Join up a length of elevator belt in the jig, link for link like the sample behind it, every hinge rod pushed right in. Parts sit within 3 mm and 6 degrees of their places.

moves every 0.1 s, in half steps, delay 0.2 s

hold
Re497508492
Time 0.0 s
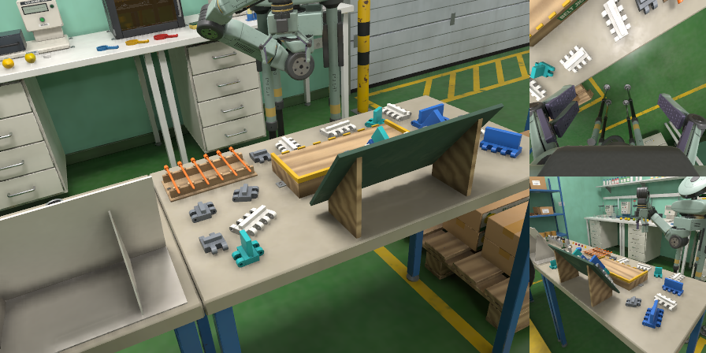C531 R507599584500600500401500513120e448575641

Re492520479
hold
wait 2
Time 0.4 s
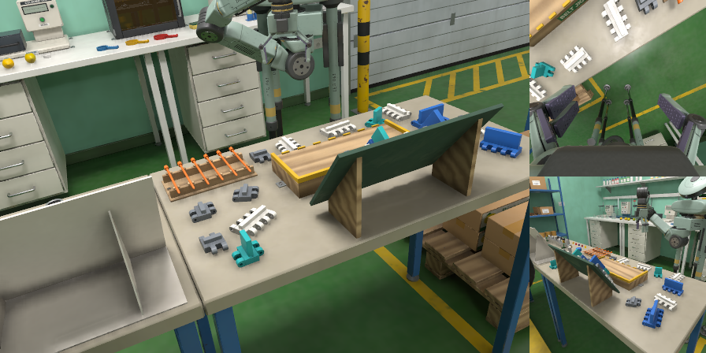C531 R508599584500600500401500513120e447577638

hold
B501498501
B503495503
B506491506
B510487509
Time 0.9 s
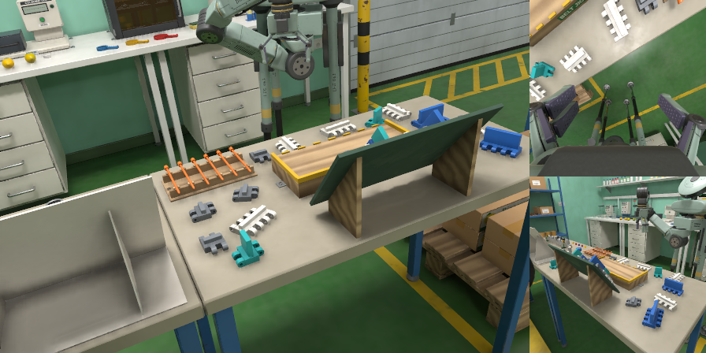C531 R507599584500600500401500512120e446577638

B513483512
B515479514
B517476516
B520473519
